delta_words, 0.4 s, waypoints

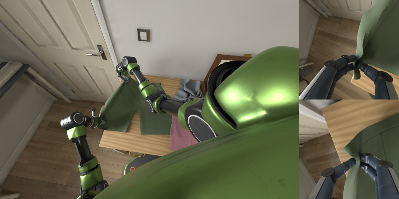R -216 753 622, -8 100 3, 94 8 -32, 0, tips 0 8 140, 12 25 146, -12 25 146. L -356 741 246, -30 92 26, 95 29 11, 0, tips 0 20 143, 12 8 142, -12 8 142. Base. Head -32 60. Camera 1666, 0 87 50, 100 0 0

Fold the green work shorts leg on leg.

R left 40 up 19 away 4 tipaway 2 ccw 1 tipleft 3 close 1t500513491i500483495m500485496 L left 39 up 22 away 4 tipaway 3 ccw 1 tipleft 4t500483494i500510495m500509495 B500500500 E501500
